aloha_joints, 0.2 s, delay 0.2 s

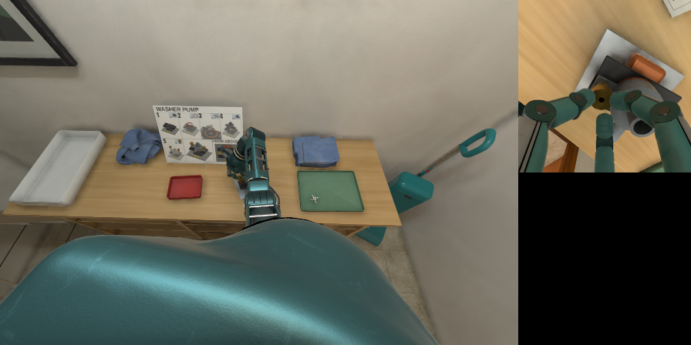R joints -29 32 62 39 -103 81, 445 280 121, 0 0 -100, 69 -72 0, 18, tips 0 -20 156, 13 8 153, -15 8 154. Torso joints 827. Base. Camera 92 28 885, 45 21 -87, 41 -91 0
[-0.508, 0.552, 1.091, 0.688, -1.790, 1.421, 0.13, 0.000, -0.020, 0.156, 0.013, 0.008, 0.153, -0.015, 0.008, 0.154, 0.827, 0.000, 0.000, 0.000]

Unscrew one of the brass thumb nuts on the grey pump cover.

[-0.537, 0.349, 1.432, 0.542, -1.341, 2.240, 0.07, 0.000, -0.014, 0.153, 0.013, 0.008, 0.153, -0.012, 0.006, 0.153, 0.827, 0.000, 0.000, 0.000]
